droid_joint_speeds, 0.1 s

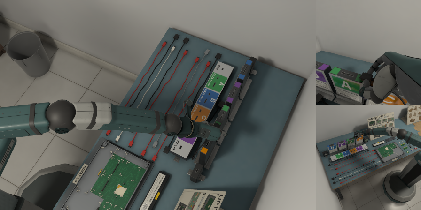R joints 69 81 40 10 50, 391 -767 154, 55 -16 -82, -29 -96 0, 9, tips 18 30 107, 18 63 108, 7 45 63. Torso joints 768. Base. Camera -157 -789 1431, 41 18 -89, 27 -96 -7

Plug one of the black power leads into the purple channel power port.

[0.00, -0.01, 0.22, -0.37, 0.20, 1.00, -0.006, -0.020, 0.015, -0.002, 0.019, 0.007, 0.000, 0.010, -0.009, 0.000, 0.000, 0.000, 0.00]
